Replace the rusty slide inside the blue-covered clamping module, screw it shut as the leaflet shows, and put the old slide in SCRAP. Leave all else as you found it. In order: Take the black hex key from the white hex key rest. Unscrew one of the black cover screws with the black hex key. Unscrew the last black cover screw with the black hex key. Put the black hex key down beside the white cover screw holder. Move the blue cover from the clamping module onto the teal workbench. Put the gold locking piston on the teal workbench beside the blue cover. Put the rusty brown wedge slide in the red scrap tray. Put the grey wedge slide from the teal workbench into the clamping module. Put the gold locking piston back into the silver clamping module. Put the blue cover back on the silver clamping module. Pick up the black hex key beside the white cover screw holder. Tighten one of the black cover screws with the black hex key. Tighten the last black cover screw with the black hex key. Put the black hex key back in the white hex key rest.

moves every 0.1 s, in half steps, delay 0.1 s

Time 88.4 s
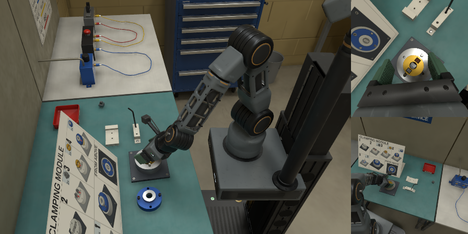C543 R482705424443575534551500586080e557603434

hold
hold
hold
R500516500500500500488
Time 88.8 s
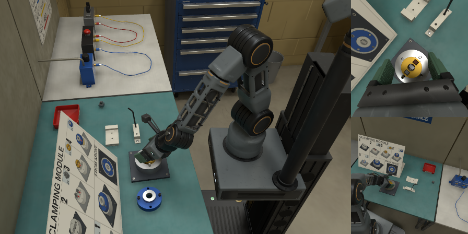C543 R482705425443575534551500586080e557603435

R500530500
R498528500
R500516500
R500508500
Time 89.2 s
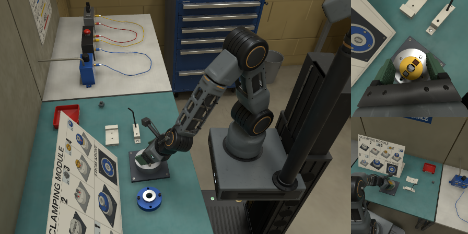C543 R481710425443575534551500586068e553604433

hold
R500500500
R500498502500500500475
hold
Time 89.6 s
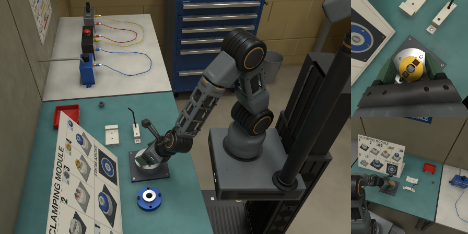C543 R481711425443575534551500586068e552604432

R500500500
hold
hold
hold
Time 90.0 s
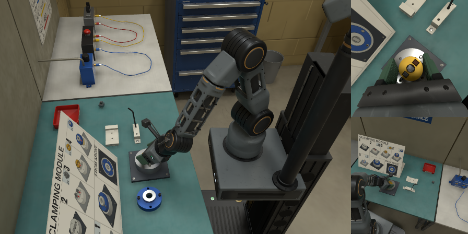C543 R481711425443575534551500586056e552604432

hold
hold
R500494500
R500484500
R500472500
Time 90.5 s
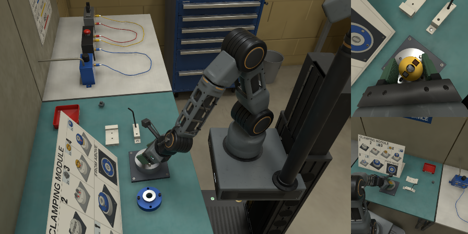C543 R481710425443575534551500586055e553604432

R504466494
R531470460
R561482424
R579502403
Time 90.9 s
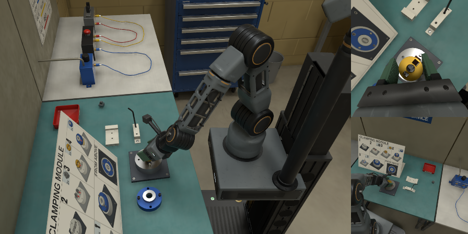C543 R484704422443575534551500586055e558602434

R581522399
R581538401
R577546405
R561550424
